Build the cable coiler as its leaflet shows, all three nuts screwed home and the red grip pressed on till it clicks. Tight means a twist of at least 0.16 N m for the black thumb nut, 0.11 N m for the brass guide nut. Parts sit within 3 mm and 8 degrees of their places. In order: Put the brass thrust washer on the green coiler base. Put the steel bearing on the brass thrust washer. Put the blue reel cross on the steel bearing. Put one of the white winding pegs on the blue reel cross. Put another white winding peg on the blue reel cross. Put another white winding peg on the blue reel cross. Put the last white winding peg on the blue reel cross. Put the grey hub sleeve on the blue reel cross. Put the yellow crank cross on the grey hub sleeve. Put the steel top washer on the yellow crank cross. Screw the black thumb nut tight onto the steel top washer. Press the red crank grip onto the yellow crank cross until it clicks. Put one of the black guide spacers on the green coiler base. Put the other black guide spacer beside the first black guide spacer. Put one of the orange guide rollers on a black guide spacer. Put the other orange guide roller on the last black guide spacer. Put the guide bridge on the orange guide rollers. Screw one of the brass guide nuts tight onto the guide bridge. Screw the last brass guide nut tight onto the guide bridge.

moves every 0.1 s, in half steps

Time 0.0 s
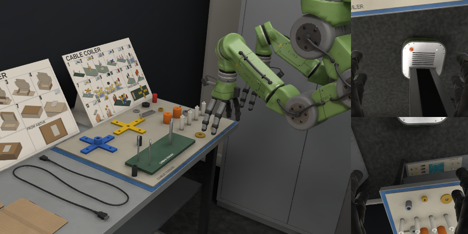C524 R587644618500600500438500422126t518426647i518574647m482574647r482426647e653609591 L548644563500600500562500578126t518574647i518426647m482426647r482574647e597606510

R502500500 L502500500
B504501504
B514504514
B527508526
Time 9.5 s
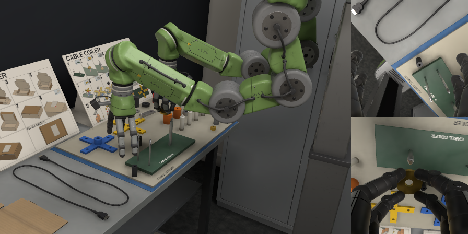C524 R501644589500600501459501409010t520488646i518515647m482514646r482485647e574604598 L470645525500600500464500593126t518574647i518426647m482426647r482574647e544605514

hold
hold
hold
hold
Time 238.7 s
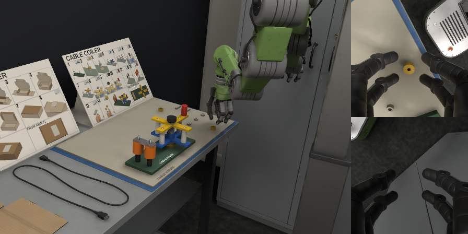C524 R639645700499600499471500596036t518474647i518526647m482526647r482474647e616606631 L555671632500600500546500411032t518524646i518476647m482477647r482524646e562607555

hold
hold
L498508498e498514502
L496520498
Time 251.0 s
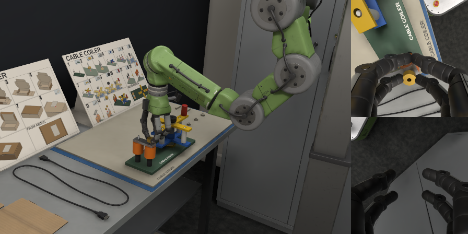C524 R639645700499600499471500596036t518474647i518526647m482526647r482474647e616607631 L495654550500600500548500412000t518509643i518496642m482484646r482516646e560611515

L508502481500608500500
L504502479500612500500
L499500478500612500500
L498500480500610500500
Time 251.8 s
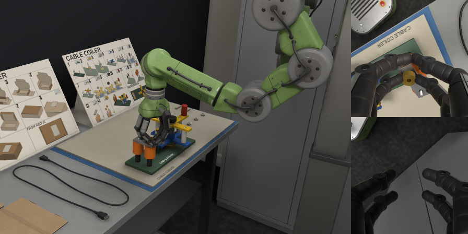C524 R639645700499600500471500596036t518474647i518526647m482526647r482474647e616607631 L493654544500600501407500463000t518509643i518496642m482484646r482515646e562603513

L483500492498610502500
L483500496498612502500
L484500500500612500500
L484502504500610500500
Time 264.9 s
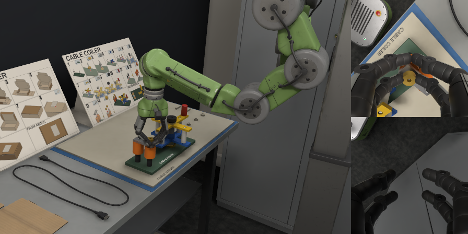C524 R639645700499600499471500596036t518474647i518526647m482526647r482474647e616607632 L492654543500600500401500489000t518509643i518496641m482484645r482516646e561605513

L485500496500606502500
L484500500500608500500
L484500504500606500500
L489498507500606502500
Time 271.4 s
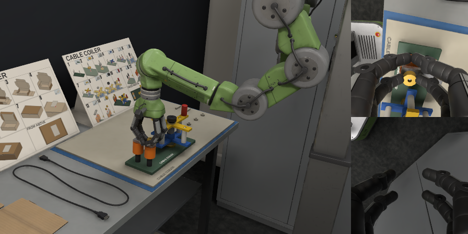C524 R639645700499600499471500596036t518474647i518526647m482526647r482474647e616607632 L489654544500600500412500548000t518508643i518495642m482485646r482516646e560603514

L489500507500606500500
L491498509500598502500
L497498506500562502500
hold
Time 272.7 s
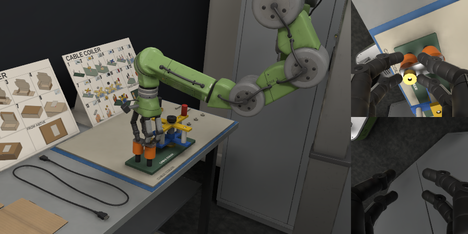C524 R639645700499600499471500596036t518474647i518526647m482526647r482474647e616607632 L488654545500600500436500577022t518520646i518482646m482481646r482520647e558600515

L512498486500408500500r500504500
L515500488500396500500r500502500
L515500490500394500500m500499500r500500499
L515500494500394498500m500501500r500499500
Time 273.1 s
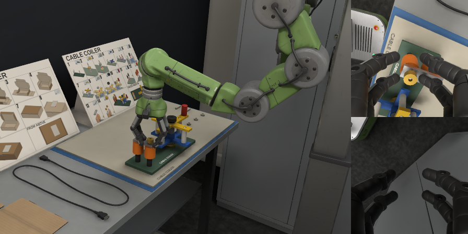C524 R639645700499600499471500596036t518474647i518526647m482526647r482474647e616607632 L491654543499600500400499509027t518521646i518479646m482478647r482522646e561604513

L516500500502394498500m500501500e510510497
L516498502500396500500e510510497
L517500504500394500500e508512497
L513500508502394500500
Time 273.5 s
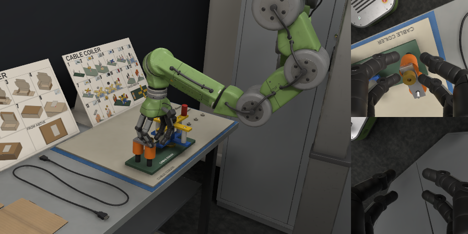C524 R639645700499600500471500596036t518474647i518526647m482526647r482474647e616608632 L494654544499600500425499434027t518521646i518479646m482479646r482521647e563607513

L511500511502394498500
L508500513500394498500
L506500513500394498500
L502500514502394500500
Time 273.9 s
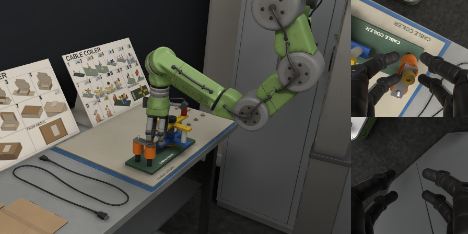C524 R639645700499600499471500596036t518474647i518526647m482526647r482474647e616608632 L496654547500600500496500400027t518521646i518479646m482479646r482521647e562610513

L498500514502396500500
L496498515500394500500
L494498513500394500500
L489500511502394500500
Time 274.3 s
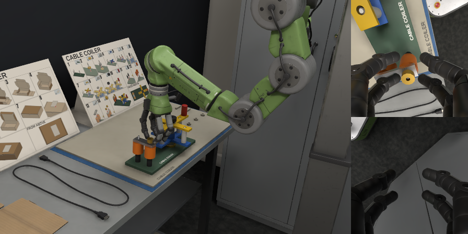C524 R639645700499600499471500596036t518474647i518526647m482526647r482474647e616608632 L495654551499600499569500428027t518521646i518479646m482479646r482521647e559614515

L487500508502394500500
L484502504502394500500
L486504500502402500500
L492502497500440500500
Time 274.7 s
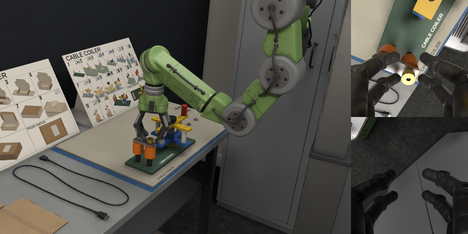C524 R639645700499600499471500596036t518474647i518526647m482526647r482474647e616608632 L491654552500600500600500494027t518521646i518479646m482479646r482521647e556617517

L498500496500480500500
L502500498
hold
Lt500498500i500502500m500502500r500497500
Lt500492500i500508500m500508500r500492500
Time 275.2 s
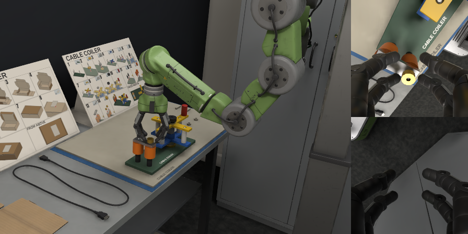C524 R639645700499600499471500596036t518474647i518526647m482526647r482474647e616608632 L491654552500600500600500497026t518521646i518479646m482479646r482521647e555617517

Lt500499500i500501500m500502500r500498500
Lt500496499i500506498m500507498r500493498
Lt500494497i500510496m500512495r500489495
Lt500491496i500514494m500516493r500485493
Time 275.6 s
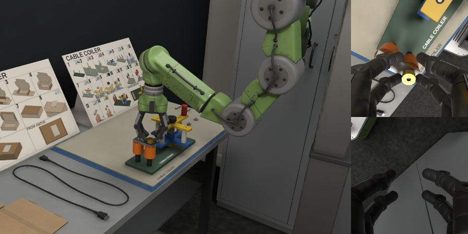C524 R639645700499600499471500596036t518474647i518526647m482526647r482474647e616608632 L491654552500600500600500497013t518515645i518486645m482482646r482516646e555617517

Lr500486494
Li500505498m500515494r500487495
L502498498500504500500t500499500i500501500
L504498500500516500500
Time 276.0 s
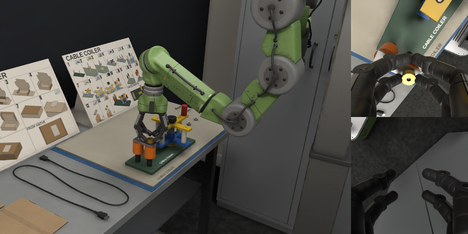C524 R639645700499600499471500596036t518474647i518526647m482526647r482474647e616608632 L491654552500600500600500496000t518509643i518495641m482483646r482515645e555617517

L508498499500534500500
L512498497500566500500
L515498492500592500500
L517498488500602500500
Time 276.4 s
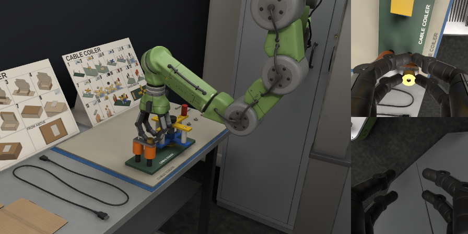C524 R639645700499600499471500596036t518474647i518526647m482526647r482474647e616608632 L493654552500600500587500451000t518509643i518495641m482483646r482515645e557616516

Re500502500 L514498486500606500500e521482487
L512498484500606500500
L510498483500606500500
L506498481500606502500
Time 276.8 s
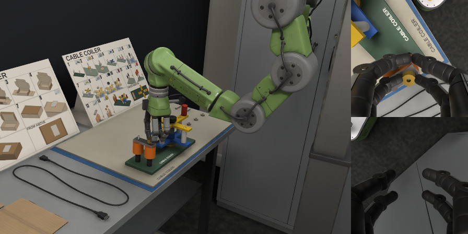C524 R639645700499600499471500596036t518474647i518526647m482526647r482474647e616608632 L496654549500600500525500403000t518509643i518495641m482484646r482515645e561612514

L504500479500606502500
L500500480500606500500
L496498482498606500500
L492498483498606502500
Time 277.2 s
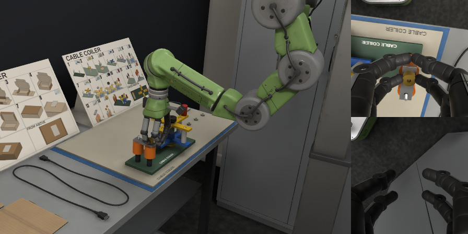C524 R639645700499600499471500596036t518474647i518526647m482526647r482474647e616608632 L495654545500600500447500415000t518509643i518495641m482484645r482515646e563609513

L490500485500606502500
L488500487500606500500
L487498490498606500500
L485498494500606502500
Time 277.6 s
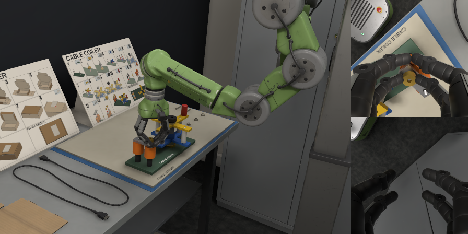C524 R639645700499600499471500596036t518474647i518526647m482526647r482474647e616608632 L492654543500600500402500480000t518509643i518495641m482485645r482516646e561606513

L486500498500606502500
L486498502500606502500
L486498504500606500500
L489500507500606500500
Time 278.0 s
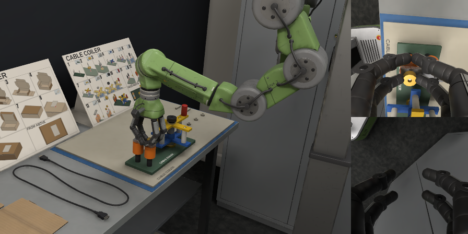C524 R639645700499600499471500596036t518474647i518526647m482526647r482474647e616608632 L488654544500600500418500557000t518509643i518495641m482485645r482517646e559603514

L493500511500598502500
L499498506500560502500
L502498500500522500500
hold
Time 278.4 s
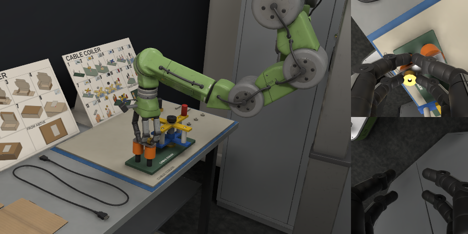C524 R639645700499600499471500596036t518474647i518526647m482526647r482474647e616608632 L487654545500600500453500588000t518509643i518495641m482485645r482517646e557601515

Re500502500 Le502490500
hold
hold
hold
L504500498500498500500t500501500i500499500m500510496r500488495
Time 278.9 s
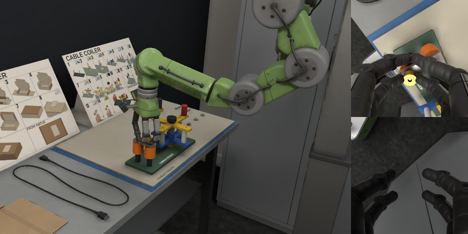C524 R639645700499600500471500596036t518474647i518526647m482526647r482474647e616608632 L487654545500600500453500588000t518509643i518495641m482485645r482517646e558600515

L504498498500494500500t500506502i500493503m500503499r500495498
L503496496500482500500t500511503i500486505m500496501r500503500
L505494493500466500500t500511503i500485504m500494501r500505500
L509494489500434500500i500490503m500493501r500504501
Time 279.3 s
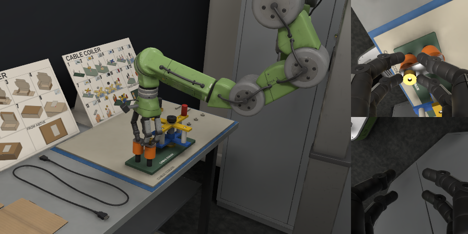C524 R639645700499600499471500596036t518474647i518526647m482526647r482474647e616608632 L487654545499600500442500581020t518519646i518483645m482482646r482519646e558600515

L512498486502406498500i500495501m500496501
L515500488502396500500
L515502492500394500500
L517500494500394498500
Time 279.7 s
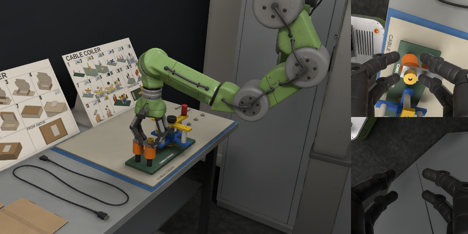C524 R639645700499600499471500596036t518474647i518526647m482526647r482474647e616608632 L491654543499600500402499519027t518522646i518479647m482478647r482522647e561604513

L518500498500394498500
L516500502500394498500
L515500506500394500500
L513500508500394500500
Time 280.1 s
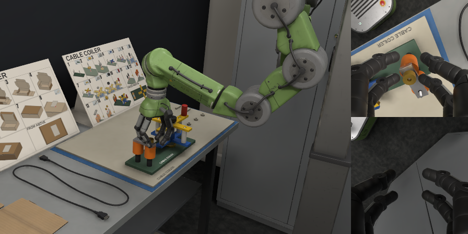C524 R639645700499600499471500596036t518474647i518526647m482526647r482474647e616608632 L494654544499600500418499442028t518522646i518478647m482478647r482522647e563607513

L511500511502394500500
L508500513502394500500
L506500513502394498500
L502500514502394498500
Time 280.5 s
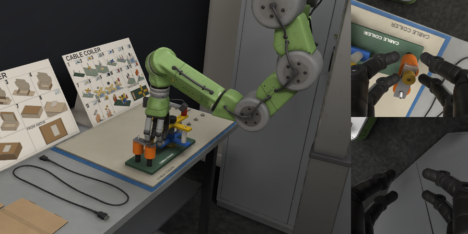C524 R639645700499600499471500596036t518474647i518526647m482526647r482474647e616608632 L496654547500600500486500401028t518522646i518478647m482478647r482522647e562611513

L500500514500394500500
L495498513500396500500
Re498494496 L492498513502394500500
L489500511502394500500
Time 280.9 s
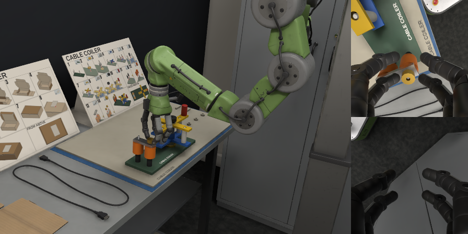C524 R639645700499600499471500596036t518474647i518526647m482526647r482474647e616607632 L495654551499600500562500421028t518522646i518478647m482478647r482522647e559614515

L489500507502394500500
L486502504502394500500
L486504500502402500500
L490502497500440500500
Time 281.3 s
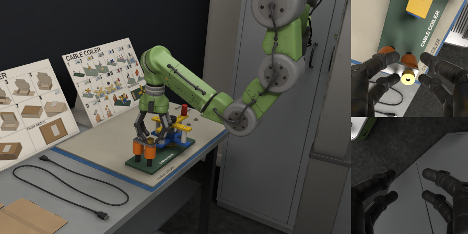C524 R639645700499600499471500596036t518474647i518526647m482526647r482474647e616607632 L492654552500600500599500488028t518522646i518478647m482478647r482522647e556617517

L498500498500478500500
L502500498
hold
hold
hold
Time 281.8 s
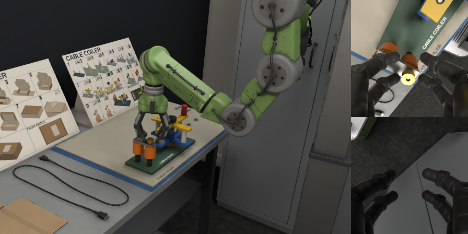C524 R639645700499600499471500596036t518474647i518526647m482526647r482474647e616607632 L491654552500600500600500498028t518522646i518478647m482478647r482522647e555617517

Lt500495500i500505500m500506500r500493500
L500498498500502500500t500489500i500511500m500511500r500489500
Lt500497499i500505499m500505498r500494498
Lt500496498i500508497m500510496r500491496
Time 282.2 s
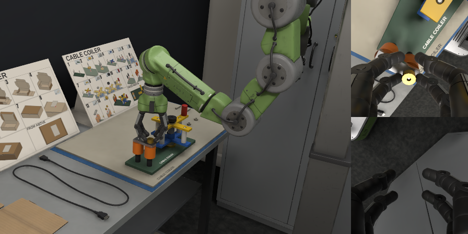C524 R639645700499600499471500596036t518474647i518526647m482526647r482474647e616607632 L491654552500600500600500497013t518515646i518486646m482482647r482517647e555617517

Lt500495496i500511494m500515493r500486493
Lt500493497i500511495m500516494r500485494
L502498498r500486494
L502498498500504500500i500502499m500515494
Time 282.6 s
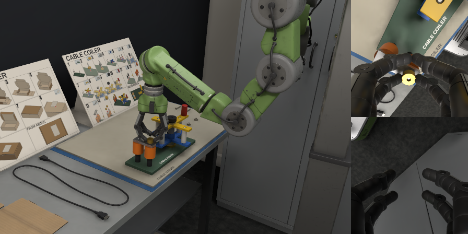C524 R639645700499600499471500596036t518474647i518526647m482526647r482474647e616607632 L491655552500600500600500496000t518509643i518496641m482483646r482515646e555617517

L504498498500516500500
L508498497500534500500
L511498495500566500500
L515498494500592500500
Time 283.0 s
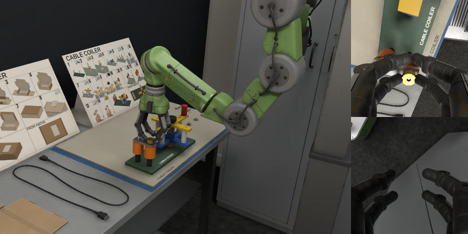C524 R639645700499600499471500596036t518474647i518526647m482526647r482474647e616607632 L493655552500600500592500460000t518509643i518495641m482483646r482515646e556616517

L517498490500604500500
L514500486500606500500
L512500484500604500500
L510498483500606500500
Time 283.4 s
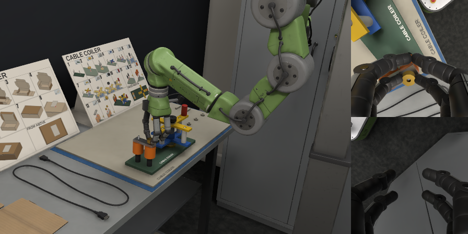C524 R639645700499600499471500596036t518474647i518526647m482526647r482474647e616607632 L495655549500600500535500406000t518509643i518495641m482483646r482515646e560614515

L506500481500606500500
L504500479500606500500
L500498480500606502500
L496498482500606502500
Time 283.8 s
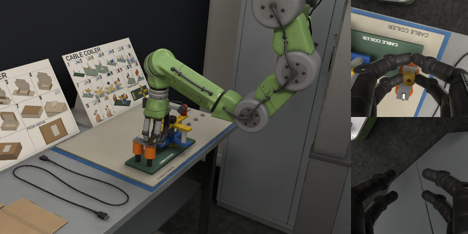C524 R639645700499600499471500596036t518474647i518526647m482526647r482474647e616607632 L495655546500600501456500410000t518509643i518495641m482484646r482515646e562611513

L494500483498606500500
L490500485498606500500
L488500487500606502500
L487498490500606502500
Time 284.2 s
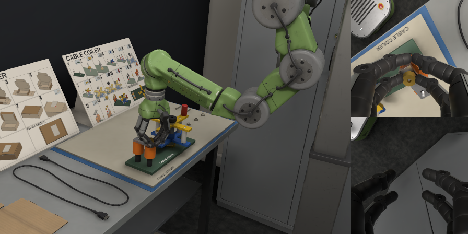C524 R639645700499600499471500596036t518474647i518526647m482526647r482474647e616607632 L493655543500600500405500470000t518509643i518495641m482484646r482516646e562608513

L485498494500606500500
L486500498500606500500
L486500500500606502500
L486498504500606502500
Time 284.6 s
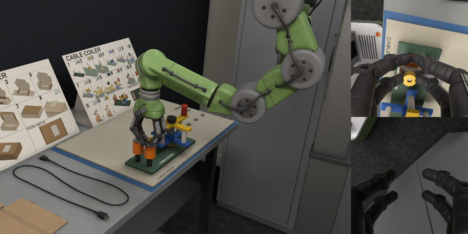C524 R639645700499600499471500596036t518474647i518526647m482526647r482474647e616607632 L489655544500600500412500548000t518509643i518495641m482485645r482516646e559605514

L489498507500606502500
L493500509500600502500
L498500504500562500500
L502498500500522500500
